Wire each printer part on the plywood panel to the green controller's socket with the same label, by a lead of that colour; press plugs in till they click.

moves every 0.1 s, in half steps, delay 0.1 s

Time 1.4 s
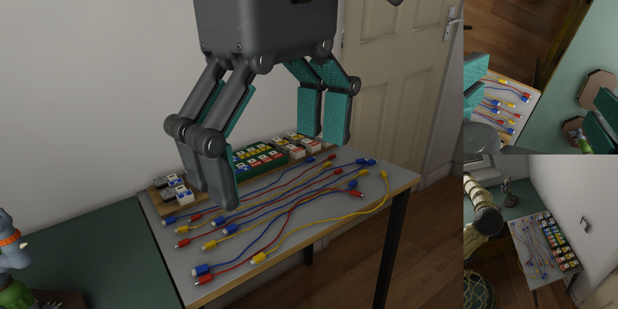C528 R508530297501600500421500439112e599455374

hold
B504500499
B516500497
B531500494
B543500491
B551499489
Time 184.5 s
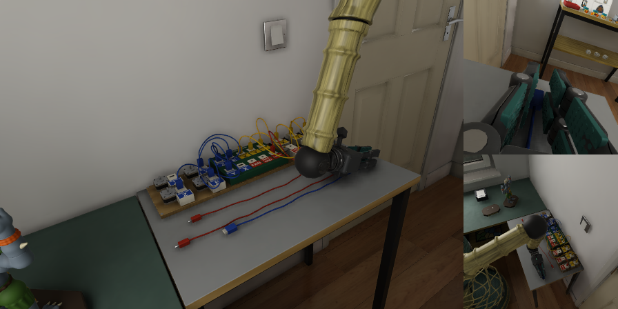C528 R591607427584528546548500412016e583478418

R502480501501502507500
R500462500503504515500
R489446499506508523500e550430494
R475438496509512531500e564426494
R465440498510516534500e565432495
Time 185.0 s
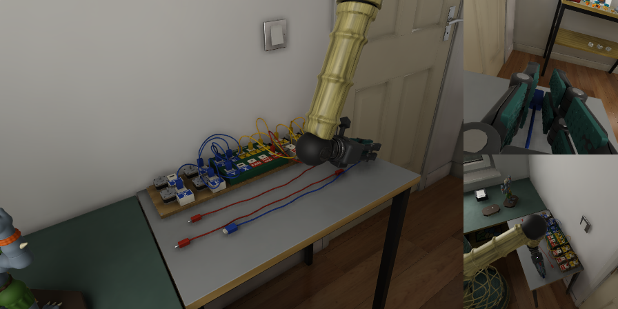C528 R591600427582535545546507411016e590469418

R460448500510516534500e557440493
R455452500510516534500e550448490
R452456498510518534500e547458491
R450460497510518532500e542464492
R450466497510518532500e537472494
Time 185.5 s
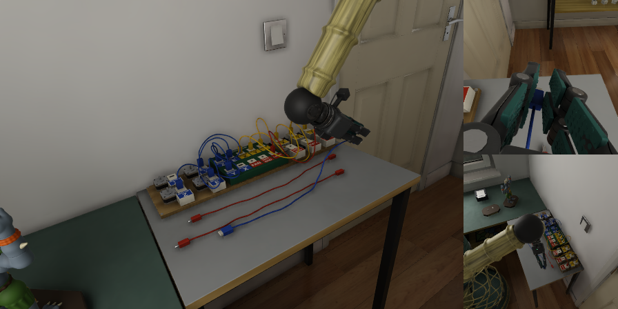C528 R579586427573557537526527407016e605454415

R446472495510520532500e530476495
R443476493511522532500e524482497
R441482492511522532500e517488497
R440488490509520531500e513490497
R437490488509520531500e508494497
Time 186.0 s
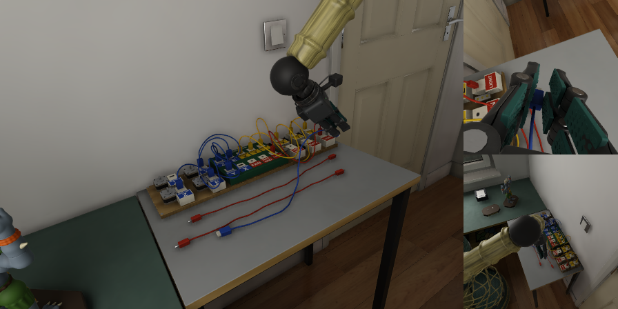C528 R563578425559575531495541409016e612448414

R434494489509522531500e504498500
R432498488509524531500
R432502488508522533500
R429504486508522533500e493504501
R427506485506522532500e490508502
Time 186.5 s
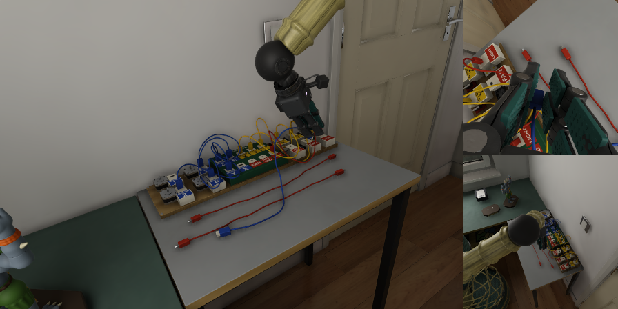C528 R547577422543586527468543416016e611447413

R424508486506524532500e486510502
R424508486506524532500e484508501
R424510486506522532500e482508500
R424512486503522533500e480510499
R423516488503522533500e479512501
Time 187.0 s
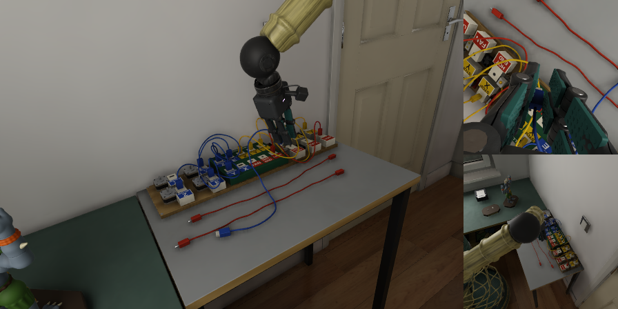C528 R525580418521595525437533430016e605450413

R426520491502522532500e479514503
R428528495501522534500e480518503
R437540504501520534500e484526510
R452560520499518533500e486538518
R463568533498516530500e490544524
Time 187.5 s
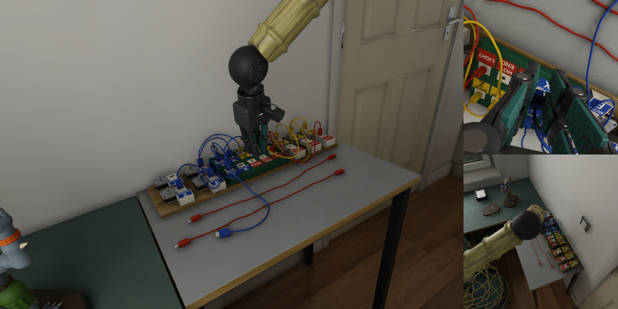C528 R507586417500597524418514444016e600454414

R473548540499510520500e496538521
R480522539501506512500e499526515
R489506521
hold
hold
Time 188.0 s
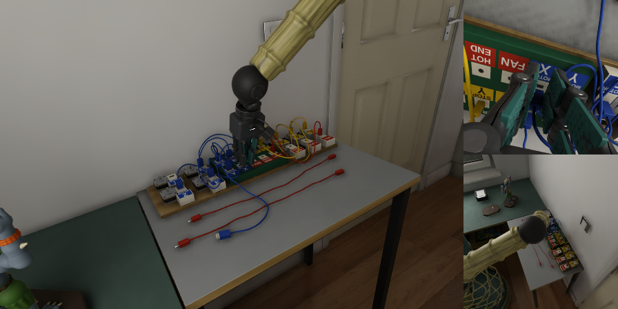C528 R500596425486596524412500452016e599462418

hold
hold
R500506500
R498514499501498498500
R498518499499498497500
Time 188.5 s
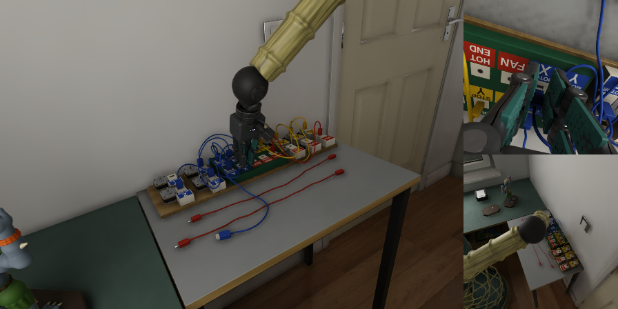C528 R500597425486596524413500452016e599462418

R500518500
R500512500498500499500
hold
hold
R500510500
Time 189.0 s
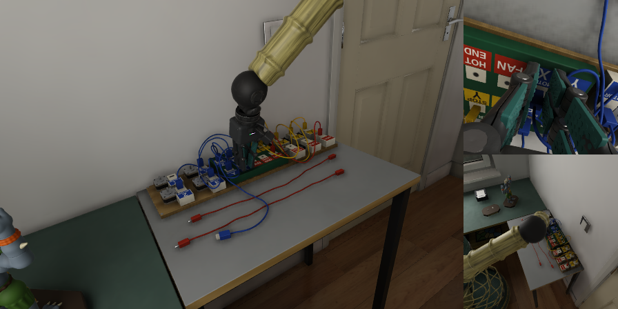C528 R500599425487596524413501451016e597464418

R502512501
R502520501496500498500
R502526501
R500526500495500497500
R500518500
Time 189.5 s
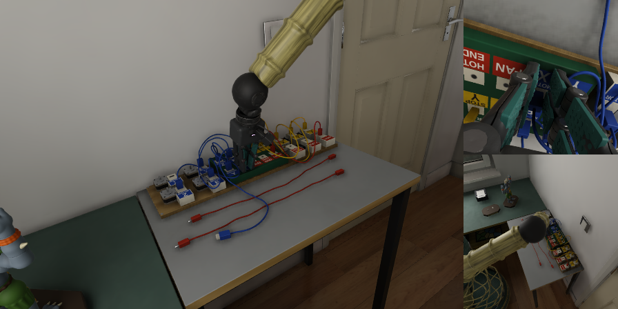C528 R500600425487596524413500451016e597464418

R502508501498500499500
R502500501502500501500e504502502
R500498500
hold
hold
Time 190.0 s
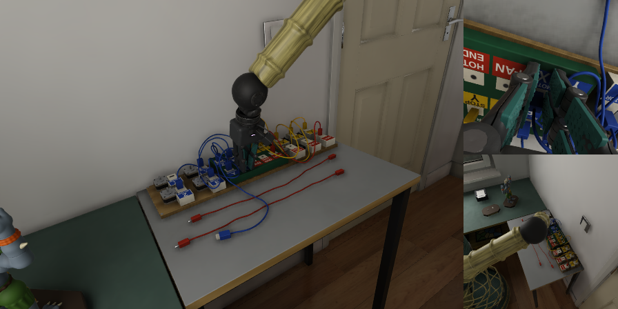C528 R500600425487596524413500451016e597465419

R500498500500500500510
R500498500500500500509
hold
hold
R501486498497502501500
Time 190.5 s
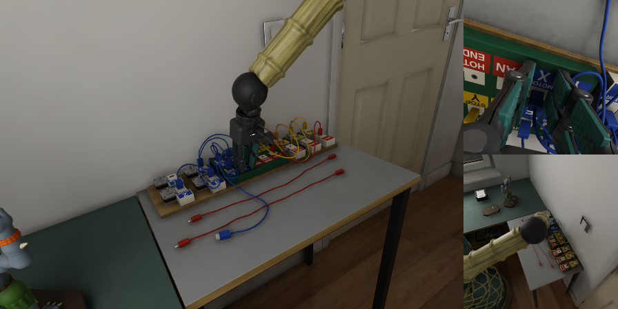C528 R500600426487596524413500451025e598465419

R503462495491508504500
R505434491482512509500e560486515
R504410488474518511500e580490523
R506404488471522512500e587492524
R507408486470522511500e581496521
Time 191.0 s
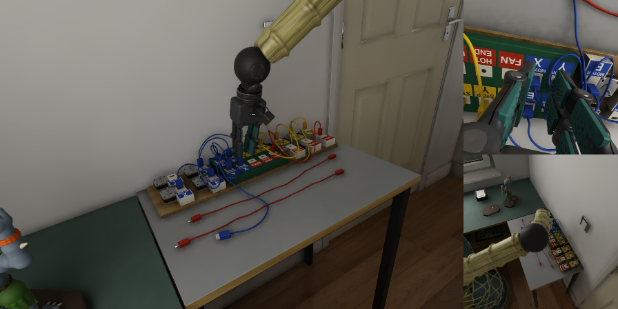C528 R501585424482598511408488462025e609462422

R508422479470522511500e571504518
R509438478470524510500e563510517
R511458474470526510500
R512472472470526510500
R513484471471526508500
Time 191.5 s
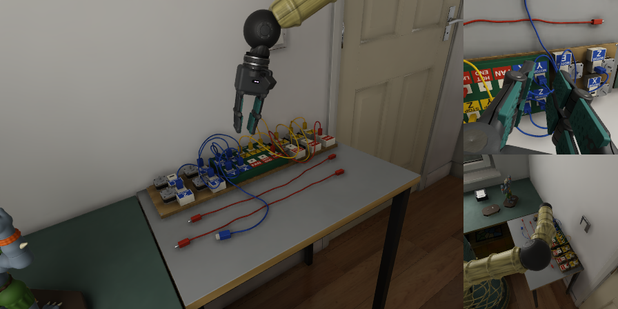C528 R503567417472595489405471491025e629463427

R512494468471526508500
R507502463471526508500
R502506461471526508500
R498510456472528506500e520524513
R494514454474528507500
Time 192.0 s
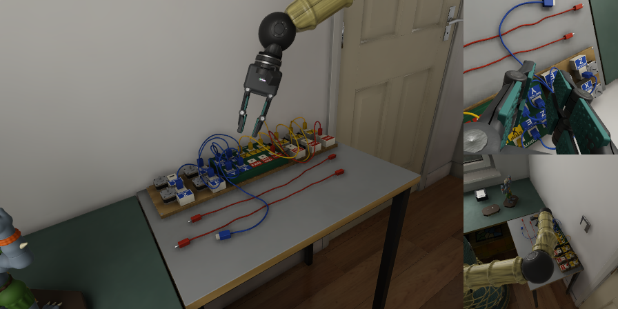C528 R505568407461588474409466523025e637467430

R493518452474528507500
R489518452474528507500
R488520449474528507500
R486524448474528507500
R484526447476528508503
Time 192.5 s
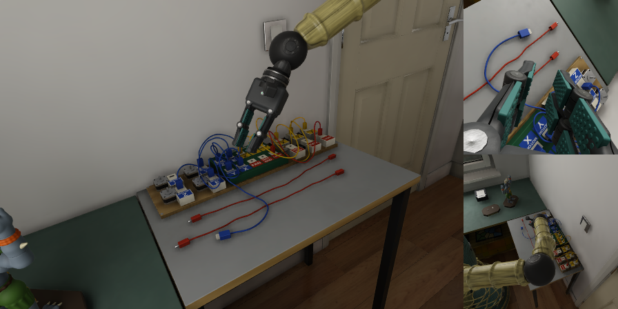C528 R502572395449579467420470551025e637470431

R483526444476528508500
R483528442475528510500
R483530440475528510500
R484532438474528511500
R483532437476528512500
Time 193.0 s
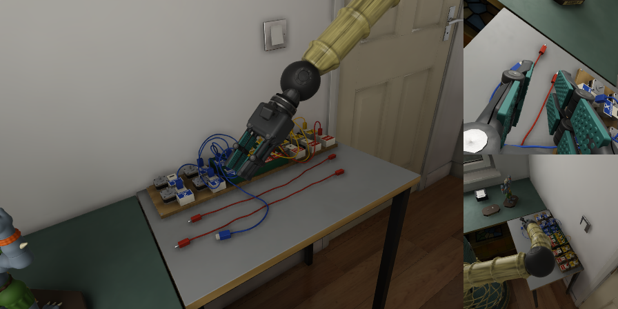C528 R498581378432565465441480578028e627470430

R483534440478528513500e437508492
R485536445477528515500e442526500
R486540452475526519500e453556512
R488542462477524520500e469588525
R488546476479522523500e491620536
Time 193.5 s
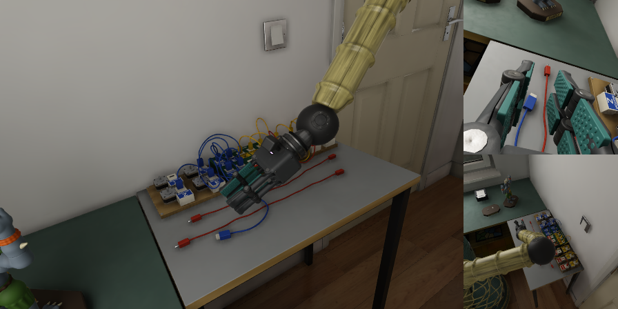C528 R494590366418549471462491592028e614476430

R488550494479520528500e516648544
R490550506482516527500e530654538
R493540510486510522500
R496528507492506516500
R498512504
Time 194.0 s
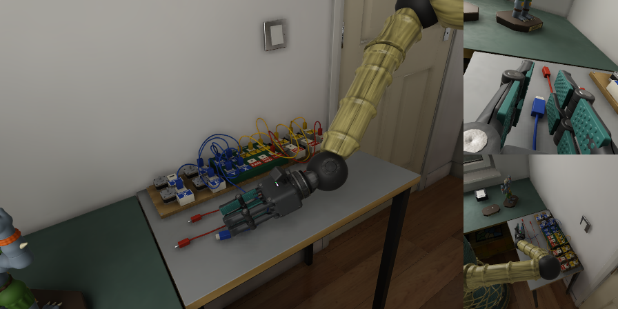C528 R491602365406526478477500597028e618514439

hold
hold
R495506502
R491512504
R488516505
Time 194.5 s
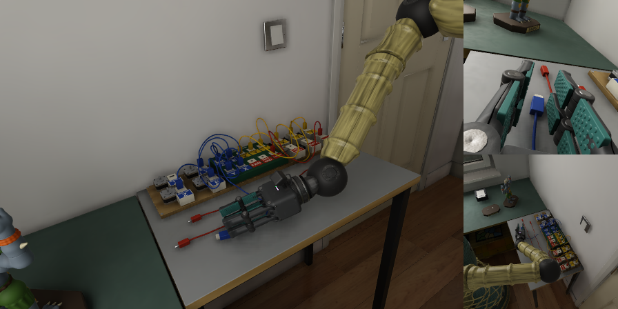C528 R490603365406525478478500597028e619516439

R488518505
R494516504
R497512501
R500506500
hold
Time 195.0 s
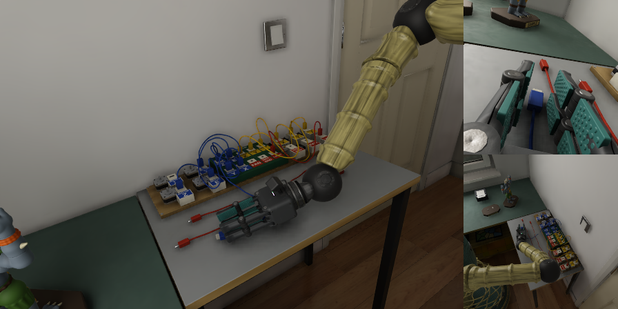C528 R488607366406525478478500597028e617520439

hold
R500500500500500500472
hold
hold
hold
R498492499503500499500
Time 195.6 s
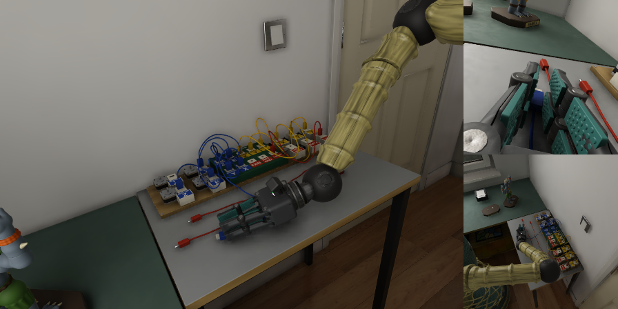C528 R488607366406525478478500597016e617520439

R499476497509496496500
R495464497516492490500
R485460499522488487500
R479466503529486483500
R477474506531484482500e435372456
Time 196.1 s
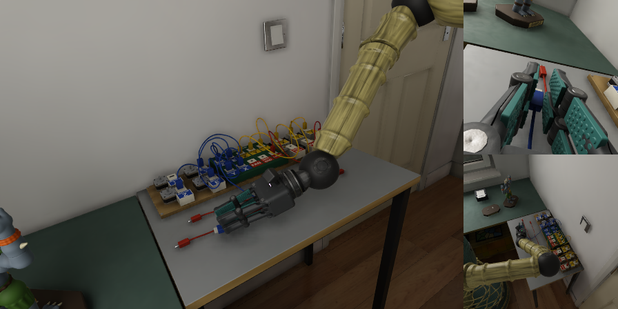C528 R487600366409534476471489595016e610498435

R477482506531484484500e434384449
R477486506531482484500e440398447
R477488506531482484500
R476488508530482486500
R477490506530480486500
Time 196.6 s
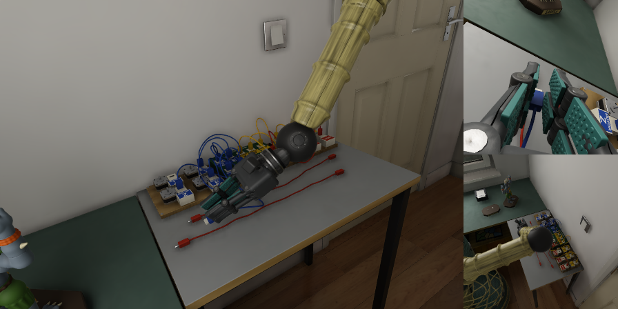C528 R481596368418552474455471584016e597477424

R476492508530480486500
R478492507530480489500
R478492507530478489500
R480492508529478488500
R479494510527478487500
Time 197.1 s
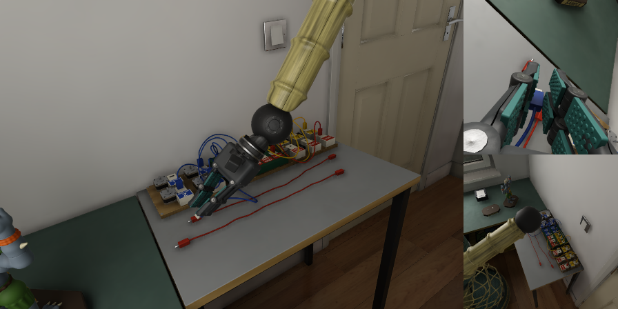C528 R475594370430567476436456564016e585461411

R479494510529478488500
R479494510529478488500
R479494510529476488500
R481496511527476487500
R479496514526476489500
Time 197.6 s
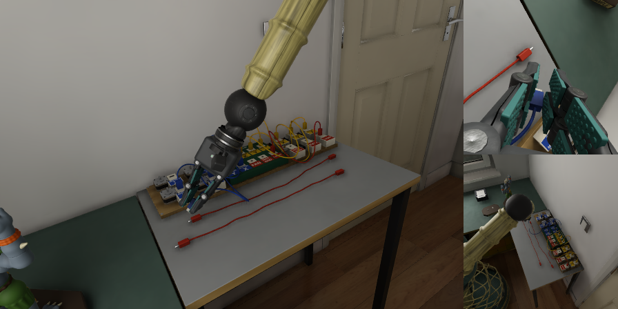C528 R469592373444581482419452533016e576453398

R478494516526476489500
R478494518527476487500e481500484
R478494518525476486500
R477496522525476486500
R476496526525476486500
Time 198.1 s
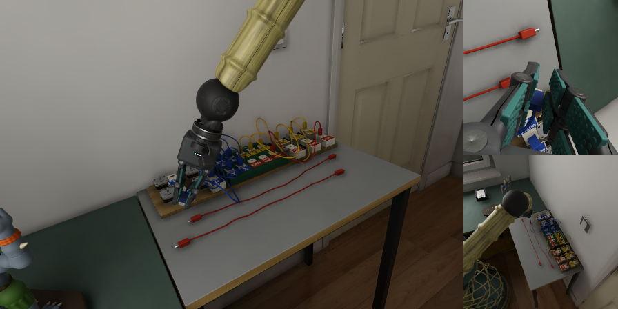C528 R464591377457590490410457505016e572453396

R475496528526476484500
R472496533526476484500
R468496540524478483500
R466496550524478483500e470528494
R460496561522478482500e470536498
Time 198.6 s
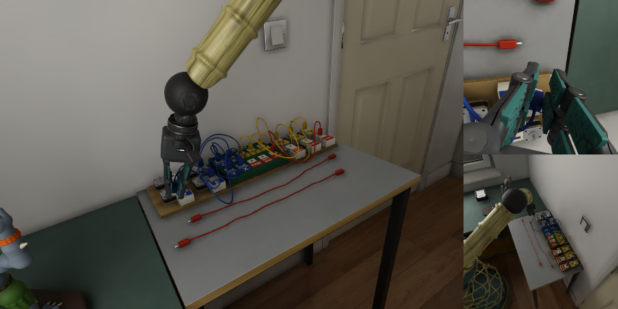C528 R457590386471596503407473476016e565457392

R454498577522480484500e466546501
R453502588519482485500e465554502
R456506592516486486500e467560503
R473512589514488489500e476554508
R499522580512490490500
